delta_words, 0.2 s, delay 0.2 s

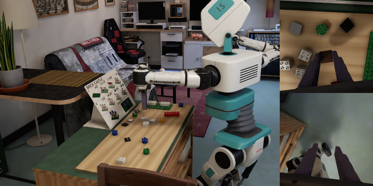R 620 608 2039, 0 100 0, 100 0 1, 44. L -1 724 1798, 0 100 -1, 17 1 99, 31. Base. Camera 803, -1 33 94, 100 4 0

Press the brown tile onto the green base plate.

R right 0 tipaway 0 L right 57 down 10 away 92 cw 7 close 30 B500500500
